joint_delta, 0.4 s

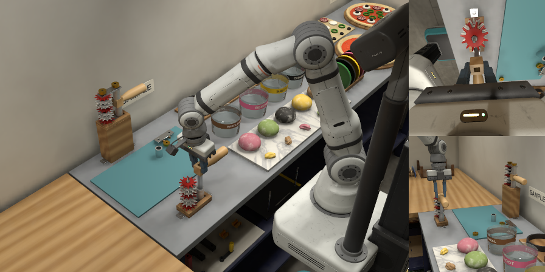R joints -41 16 115 -8 55 -45, 402 261 151, 0 -15 -99, 100 2 0, 28. Torso joints 524. Base. Camera -379 1094 1190, 53 -58 -63, -74 -68 0

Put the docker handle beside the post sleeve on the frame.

R500513506498482504491 B500500500
